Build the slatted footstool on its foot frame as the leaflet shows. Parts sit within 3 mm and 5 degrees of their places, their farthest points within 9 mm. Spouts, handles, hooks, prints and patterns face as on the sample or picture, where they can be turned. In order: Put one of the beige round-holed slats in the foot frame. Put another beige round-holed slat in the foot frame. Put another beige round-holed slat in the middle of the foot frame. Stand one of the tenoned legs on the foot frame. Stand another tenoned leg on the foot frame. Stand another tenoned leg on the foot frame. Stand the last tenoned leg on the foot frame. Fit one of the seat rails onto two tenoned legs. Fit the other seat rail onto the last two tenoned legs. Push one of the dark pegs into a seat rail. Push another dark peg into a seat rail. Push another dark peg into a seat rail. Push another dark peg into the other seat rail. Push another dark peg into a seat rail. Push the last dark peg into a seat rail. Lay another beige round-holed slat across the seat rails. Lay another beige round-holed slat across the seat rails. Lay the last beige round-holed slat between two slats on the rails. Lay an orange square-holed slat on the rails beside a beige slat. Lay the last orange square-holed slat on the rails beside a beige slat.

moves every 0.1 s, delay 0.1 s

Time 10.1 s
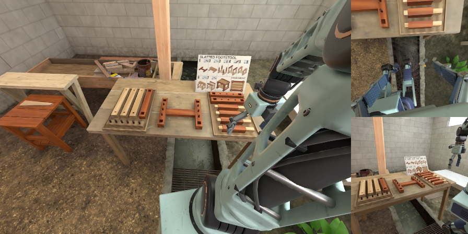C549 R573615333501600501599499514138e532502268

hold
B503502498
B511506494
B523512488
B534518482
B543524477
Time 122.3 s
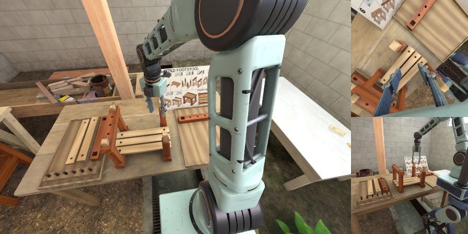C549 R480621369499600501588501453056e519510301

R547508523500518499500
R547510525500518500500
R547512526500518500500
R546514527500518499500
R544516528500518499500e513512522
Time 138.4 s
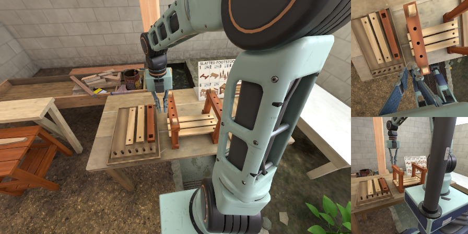C549 R484611362501600501599499515013e525506293

hold
hold
R497503497
R493509493
R487523488
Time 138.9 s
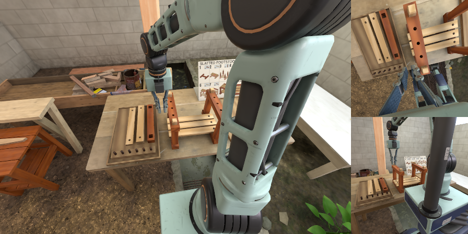C549 R483611362500600501599499515013e525506292

R483537485500500500512
R481545483
R481547482500501500500
R481546482
R481547483
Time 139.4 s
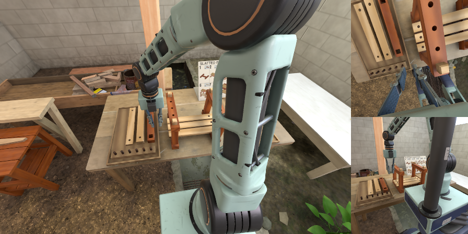C549 R474631354501600500599499514025e520509300

R482548483
R483545485501500501500
R487538488
R491530491
R496519496
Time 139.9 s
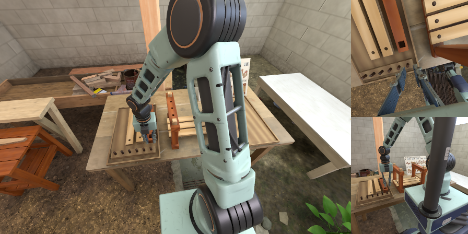C549 R465656345500600501599500514025e509518312

R498513498
R500506500
hold
hold
hold
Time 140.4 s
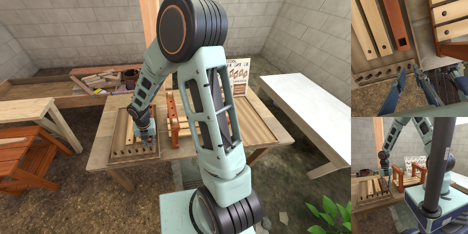C549 R464662344500600501599500514025e506521315

hold
R499506500499501501500
R499512500
R500515500
R500514500
R500510500
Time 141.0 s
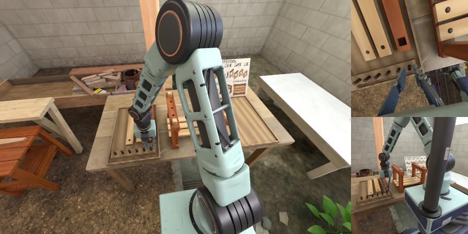C549 R463666344499600500599501513025e504523317

R500505500
hold
hold
R500500500500500500475
hold
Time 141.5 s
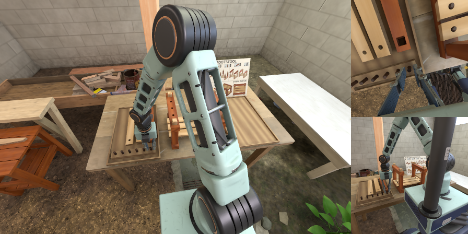C549 R463669344499600500599501513025e503525319

hold
hold
hold
hold
hold
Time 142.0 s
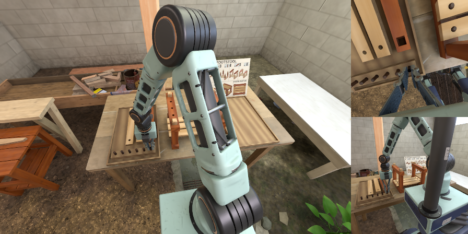C549 R463669344499600500599501513010e503525319

hold
R500489500
R500477500
R501465501e519483485
R502459503e522481481
R506453507e523480477
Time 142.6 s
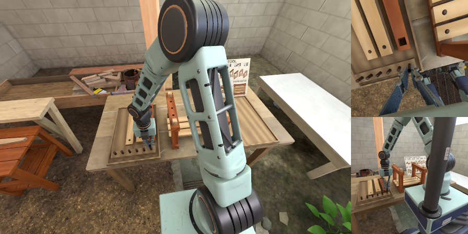C549 R464660344499600500599501513010e508520314

R509450511e523481475
R514449516e522483476
R518452519
R523456523
R526460526
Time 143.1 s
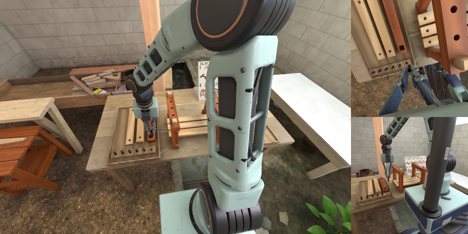C549 R470634351499600500599501513010e519510301

R530464529
R532467530
R535471531
R538474531
R541478532
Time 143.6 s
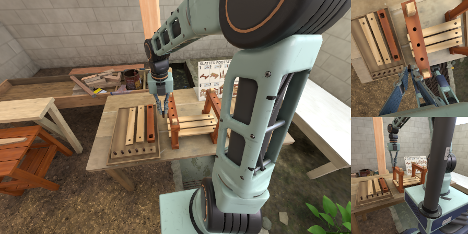C549 R487614366499600500599501513010e526507296

R542481531
R543484531
R543487530
R546490529501500499500
R547493528
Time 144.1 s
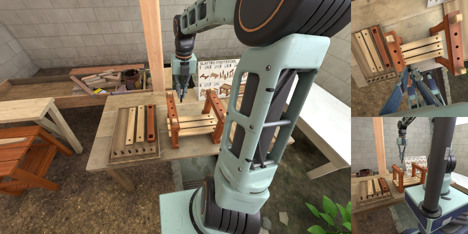C549 R510604382499600500599501513010e532509301

R549495527
R549498525e519512517
R549502523e520513517
R549506521e519513517
R549511519
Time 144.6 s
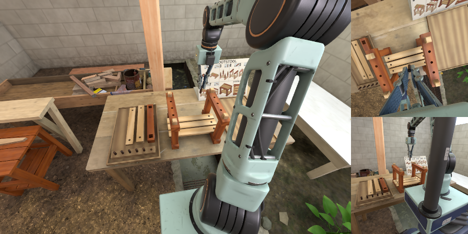C549 R537602396500600500599500513010e541515310

R547517516
R534521511
R522522506
R510518502
R503512500
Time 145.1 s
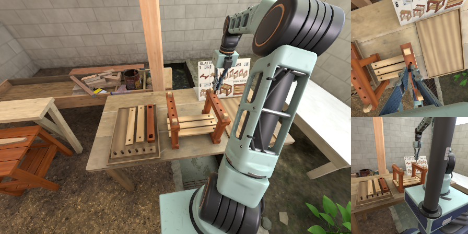C549 R558611403500600500599500513010e550522318

R500506499
R499502500
hold
hold
hold
R499503499500499500500
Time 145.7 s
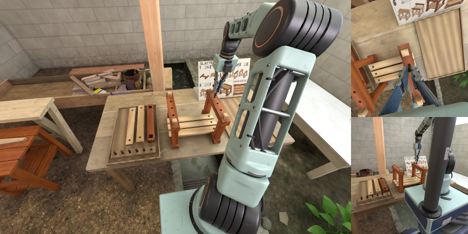C549 R558615403500600501599500513010e550523318

R498507499
R499511500
R500513501
R500510500
R500507500499500500500
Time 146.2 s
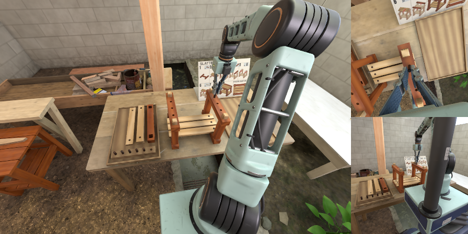C549 R558618404500600501599500513010e550523319

hold
hold
R500503499500500500510
R500500499
hold
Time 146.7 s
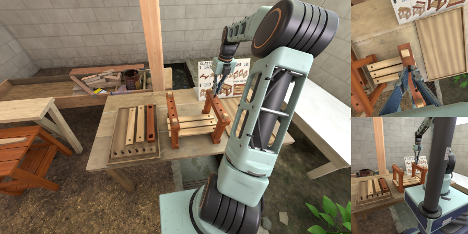C549 R558618404500600501599499513010e550523319

R500497500
R500491500
R499485500
R499487500
R500493501
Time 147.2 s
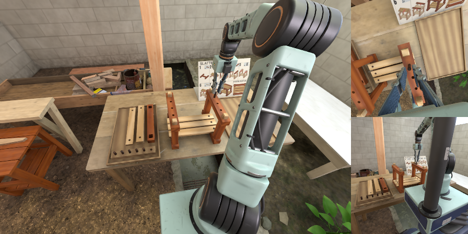C549 R558615403500600501599500513021e550522318

hold
hold
hold
R500500500500500500479
hold
hold
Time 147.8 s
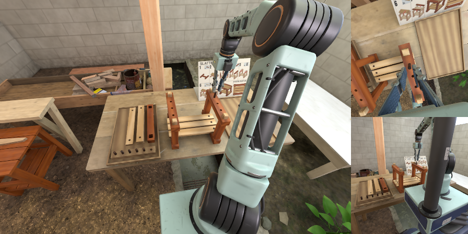C549 R558613403500600501599500513018e550522318

hold
hold
hold
R500504500
R500510500
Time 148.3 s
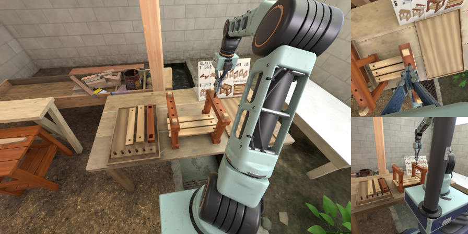C549 R558613403500600501599500513000e550522318

R500514500
R500515500
R500517499
R500521499
R500521499499500500500
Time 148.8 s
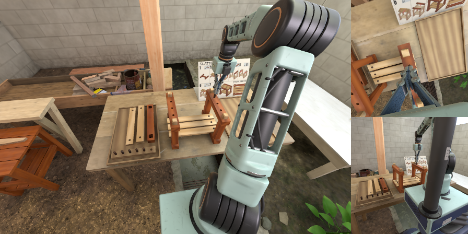C548 R558618404501600502599499513000e550523319

R499521499
R499519499
R500518499
R500519499
hold
hold
